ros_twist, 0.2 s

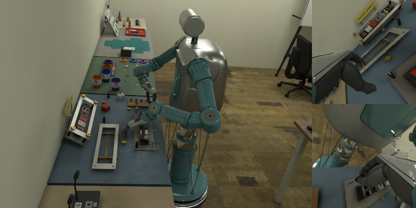R 273 -65 108, -1 -2 -100, -71 70 -1, 8, tips 15 36 125, 21 59 125, 4 58 125. L 381 359 122, 0 0 -100, -100 1 0, 73, tips 15 -3 124, 21 -91 126, 4 -91 125. Base. Camera 425 1585 1023, -10 -87 -49, -99 6 9

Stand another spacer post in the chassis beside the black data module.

right_twist: {linear: {x: 0.000, y: 0.000, z: -0.012}, angular: {x: 0.00, y: 0.01, z: 0.00}}
right_gripper: {position: 0.000}
right_thumb: {thumb_x: 0.000, thumb_y: 0.000, thumb_z: 0.000}
right_index: {index_x: 0.000, index_y: 0.000, index_z: 0.000}
right_middle: {middle_x: 0.000, middle_y: 0.000, middle_z: 0.000}
left_twist: {linear: {x: 0.000, y: 0.000, z: 0.000}, angular: {x: 0.00, y: 0.00, z: 0.00}}
left_gripper: {position: 0.073}
left_thumb: {thumb_x: 0.000, thumb_y: 0.000, thumb_z: 0.000}
left_index: {index_x: 0.000, index_y: 0.000, index_z: 0.000}
left_middle: {middle_x: 0.000, middle_y: 0.000, middle_z: 0.000}
cmd_vel: {linear: {x: 0.000, y: 0.000}, angular: {z: 0.00}}
